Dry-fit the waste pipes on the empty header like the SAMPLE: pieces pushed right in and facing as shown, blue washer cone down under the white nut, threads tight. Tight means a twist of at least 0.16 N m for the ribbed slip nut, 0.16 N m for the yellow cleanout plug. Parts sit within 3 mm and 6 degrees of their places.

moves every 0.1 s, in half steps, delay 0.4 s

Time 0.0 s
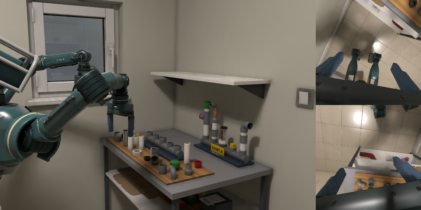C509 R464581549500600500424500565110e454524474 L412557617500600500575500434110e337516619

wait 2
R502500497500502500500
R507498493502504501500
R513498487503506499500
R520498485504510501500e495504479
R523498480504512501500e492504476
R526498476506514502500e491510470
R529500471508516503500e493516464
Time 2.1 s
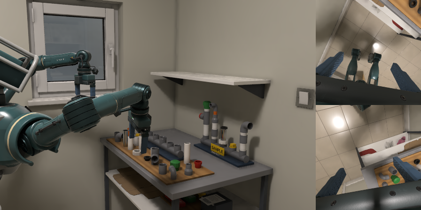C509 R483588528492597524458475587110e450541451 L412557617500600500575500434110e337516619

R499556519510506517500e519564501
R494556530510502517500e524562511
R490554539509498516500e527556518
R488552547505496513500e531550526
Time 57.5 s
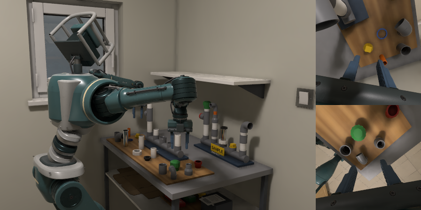C509 R527606580500600500600500498054e525530507 L469610737500600500401500512039e407537699

L500514500500500500500
hold
hold
L504516502500504500500
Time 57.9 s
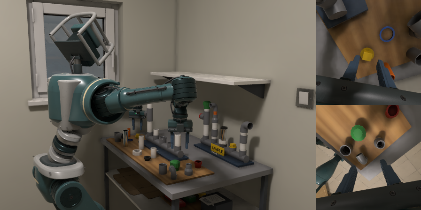C509 R527606580500600500600500498054e525529507 L469626738500600500401500512039e409545698

L505532504500506500500
L504540502
L501536502501502502500
L500522500
hold
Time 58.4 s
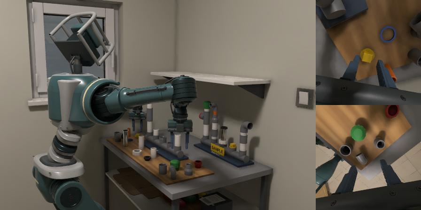C509 R527606580500600500600500498054e525529507 L469629738500600500401500514039e411549697

L501500502
L501500502500500500461
hold
hold
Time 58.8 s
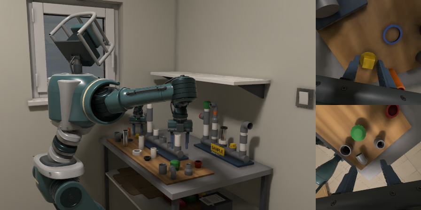C509 R527606580500600500600500498054e525529507 L470635738500600500401500515039e414552696

hold
hold
hold
hold
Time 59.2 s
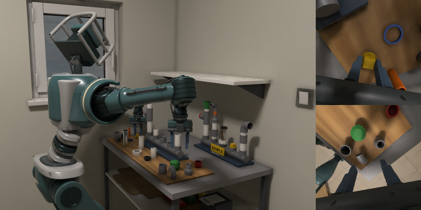C509 R527606580500600500600500498054e525529507 L470635738500600500401500515024e414552696

hold
L500472500
L499442498
L499408496
L499390491499498498500
L503378486499496498500
L503376476498494501500
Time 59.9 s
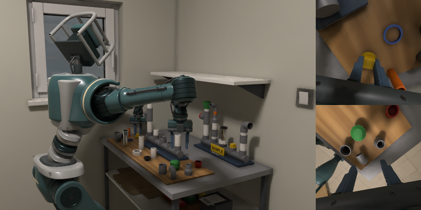C509 R527606580500600500600500498054e525529507 L470631738500600500401500515023e412548697

L506380462498492501500e478432496
L505388448500492500500e477432494
L508406427500490500500
L510426406498490501500
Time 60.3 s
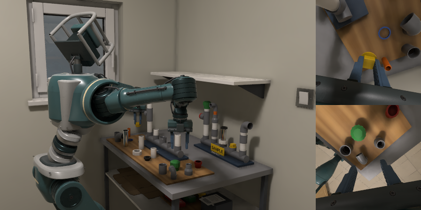C509 R527606580500600500600500498054e525529507 L470611737501600500401501514023e406538699

L516454389498490501500
L519474380498490501500
L527486377498488501500
L535488379498488501500
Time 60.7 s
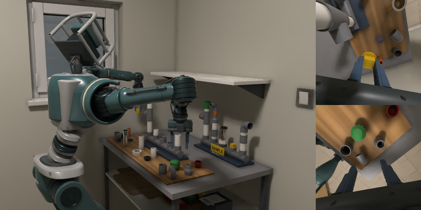C509 R527606580500600500600500498054e525529507 L471585723501600501400501507023e400522697

L549486381499488498500e548470474
L559484389499488498500
L571484398500488500500
L583486406498490501500
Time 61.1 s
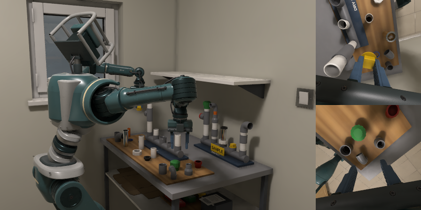C509 R527606580500600500600500498054e525529507 L475580698500600501400500498023e402516695

L595486420499490498500
L602490430499490498500
L602512437499490498500
L597542443502490499500
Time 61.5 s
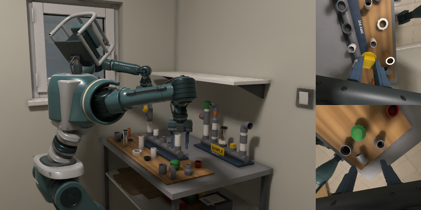C509 R527606580500600500600500498054e525530507 L486577678500600501400500491023e412512689

L577576457502490499500
L554602470502492499500
L535618483501494497500
L519620492501494497500
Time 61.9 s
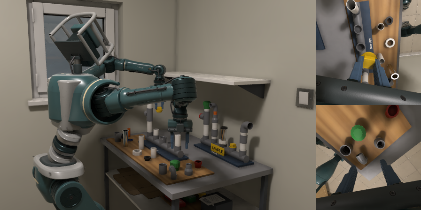C509 R527606580500600500600500498054e525530507 L507576662499600499401499483023e433514676

L509602499
L503576501
L501540502
L501514502
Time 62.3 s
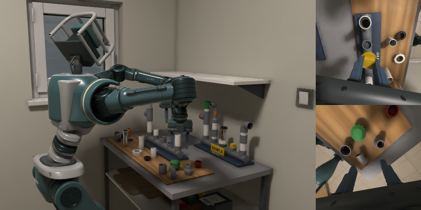C509 R527606580500600500600500498054e525530507 L520598654500600500403500477023e448530667

hold
hold
L497508499489500498500
L497516499482500495500
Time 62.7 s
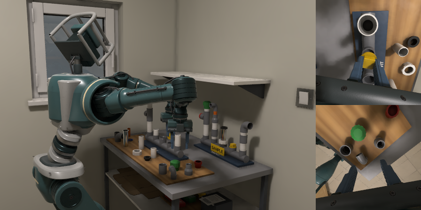C509 R527606580500600500600500498054e525530507 L521612653500600500403500475023e449536666

L497524502485500496500
L497526499
L500522500e507508495
L500518500
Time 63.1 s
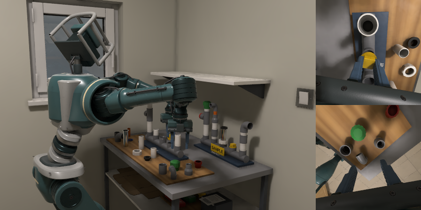C509 R527606580500600500600500498054e525530507 L521613653501600495403500475023e449536667

hold
L500508500
hold
hold
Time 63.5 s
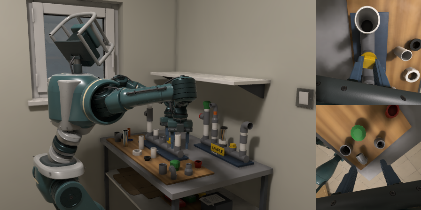C509 R527606580500600500600500498054e525529507 L521617653503600491403500476023e448540669

L500500500500500500500
hold
hold
hold
L500502500500500500516
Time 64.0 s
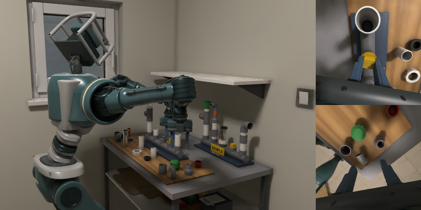C509 R527606580500600500600500498054e525529507 L521617653503599490403501475023e448540669

hold
hold
hold
L500500500504500502500
L500502500513500505500
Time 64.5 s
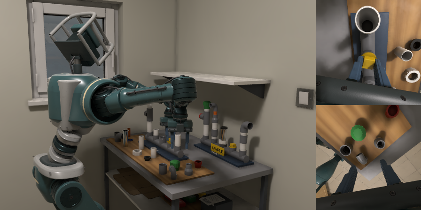C509 R527606580500600500600500498054e525529507 L521618653503599490403501476034e448540669

L500502500518500505500
L500502500511500502500
L499500503506500501500
L500500500
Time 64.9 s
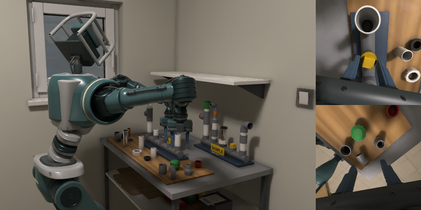C509 R527606580500600500600500498054e525529507 L521618654502600493403500476039e448540669

L500500500500500500461
L500500500
hold
hold
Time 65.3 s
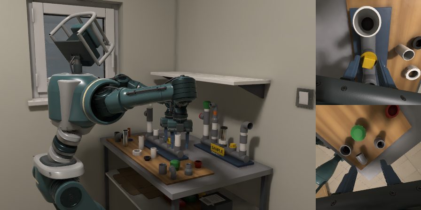C509 R527606580500600500600500498054e525529507 L520618654500600500403500476039e450538665

hold
hold
hold
hold
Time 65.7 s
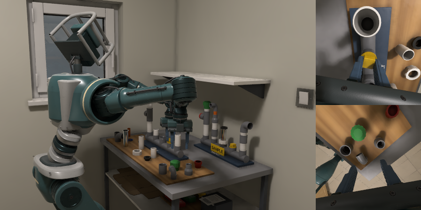C509 R527606580500600500600500498054e525529507 L520618654500600500403500475023e450539666

L501500497500548500500
L501500497500596500500
L499500498498616501500
L499500498498616501500
L499500498498616501500
L499500498499618503500
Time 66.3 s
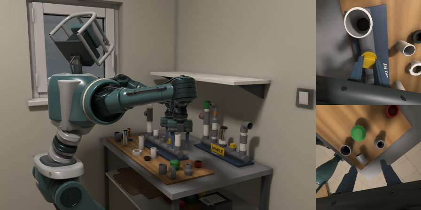C509 R527606580500600500600500498054e525529507 L521618654500600500400500508023e450539666

L499500498499618503500
L497500499499618503500
L497500499499618503500
L497500499499618503500
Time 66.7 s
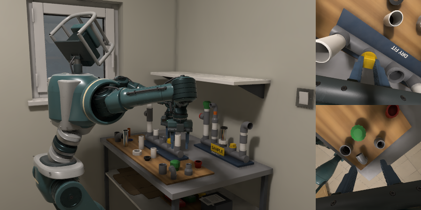C509 R527606580500600500600500498054e525529507 L521618654501600500441500581023e449542667

L497500499501616502500
L498500501501616502500
L498500501499618503500e502504499
L498500501501618502500
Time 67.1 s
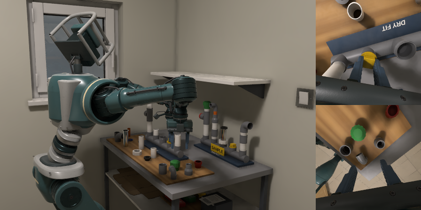C509 R527606580500600500600500498054e525529507 L521618653501600500523500597023e449544668

L498500501501618502500
L498500501501616502500
L499500503501616502500
L499500503501618502500
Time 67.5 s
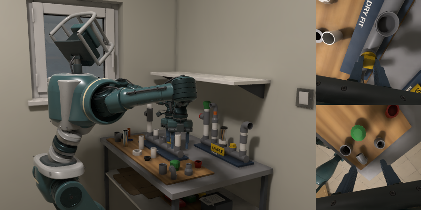C509 R527606580500600500600500498054e525529507 L521618653501600499583500556023e449545668

L499500503501618502500
L499500503501618502500
L501500502501618502500
L501500502501610502500
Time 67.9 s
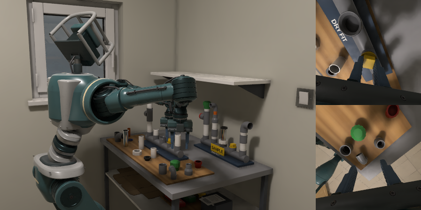C509 R527606580500600500600500498054e525529507 L520618653501600499597499474023e448546669

L501500502503570501500
hold
hold
hold
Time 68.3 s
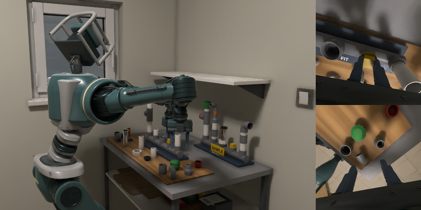C509 R527606580500600500600500498054e525529508 L520619653500600499536499407023e448548669

L501500502502500499519
hold
L502500499501500502500
L501500497
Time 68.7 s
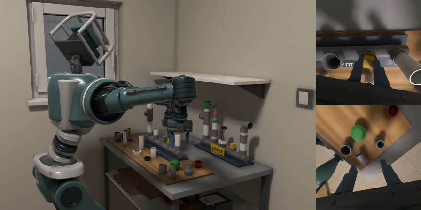C509 R527606580500600500600500498054e525529508 L520619653500600499525499403023e448548669

hold
hold
L500500500500474500500
L500500500502428499500e502492499
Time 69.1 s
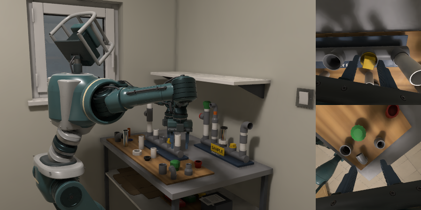C509 R527606580500600500600500498054e525529508 L521618654500600500524500403042e448548669

L500500500502396499500
L500500500501386497500
L500500500499382498500
L500500500499382498500
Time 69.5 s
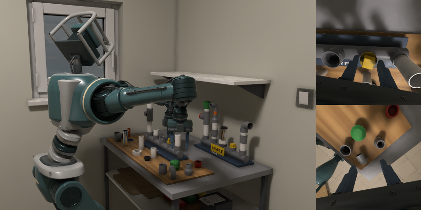C509 R527606580500600500600500498054e525529507 L520619654500600500546500411042e448547669

L500498500500382500500
L500498500500382500500e505490497
L500500500502382499500
L500500500502384499500
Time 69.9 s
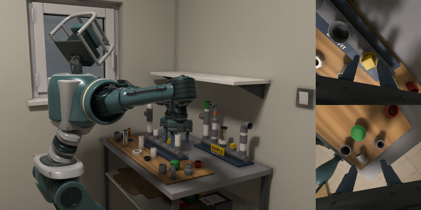C509 R527606580500600500600500498054e525529507 L520619654500600500597500476042e448546669

L500500500500384500500
L501500502499382498500
L500500500502382499500
L500500500502384499500
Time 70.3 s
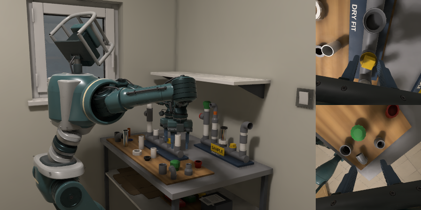C509 R527606580500600500600500498054e525529507 L520619653500600500582500558042e449545668

L499500498500384500500e505488494
L500500500500382500500
L500500500502382499500
L500500500502382499500
